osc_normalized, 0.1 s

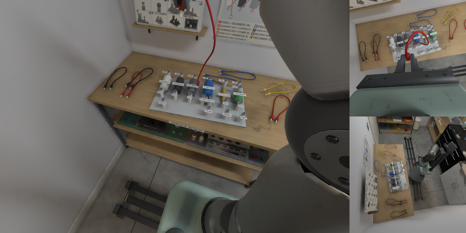R 419 295 1319, 54 -5 -84, -9 -100 0, 14. Base. Camera 2 173 1422, 56 19 -80, 32 -95 0

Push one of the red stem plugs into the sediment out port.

[0.000, 0.000, 0.000, 0.000, 0.000, 0.000, 1.00, 0.000, 0.161, -0.002]
